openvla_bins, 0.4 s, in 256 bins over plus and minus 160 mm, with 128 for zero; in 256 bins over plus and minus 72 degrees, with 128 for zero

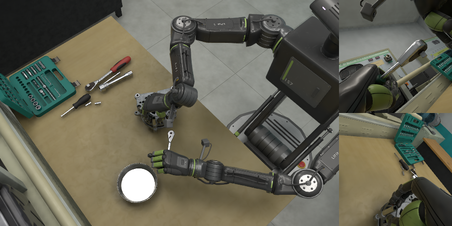R -57 20 1206, -1 49 87, -94 -30 16, 20, tips 15 29 124, 24 64 125, 6 64 125, -10 40 66, -22 39 60. L -69 164 1121, -88 15 45, 46 48 74, 0, tips 24 -67 106, 21 -45 62, 6 -40 64, -10 -39 62, -18 -34 50. Camera 1968, -1 -47 -88

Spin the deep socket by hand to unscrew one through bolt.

128 128 128 128 128 128 32 128 131 128 128 124 128 128 125 128 128 128 128 128 128 128 128 128 128 128 128 128 0 128 128 128 128 128 128 128 128 128 128 128 128 128 128 128
